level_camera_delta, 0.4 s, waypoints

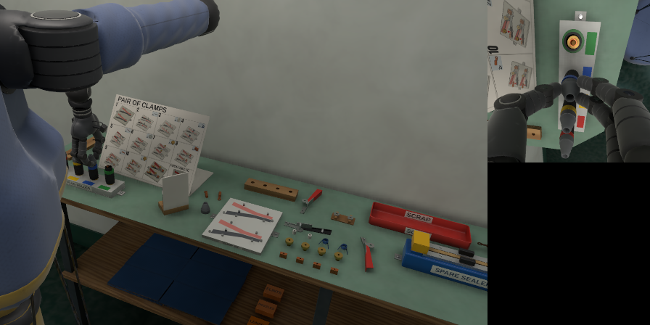R -508 749 1295, 1 100 9, -38 9 -92, 21, tips 0 -22 177, 15 21 177, -15 22 178. Base. Camera 863, 3 49 87, 100 -6 0

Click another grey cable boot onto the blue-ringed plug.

R500504500496500503484t500524489i500483494m500479492 B500500500
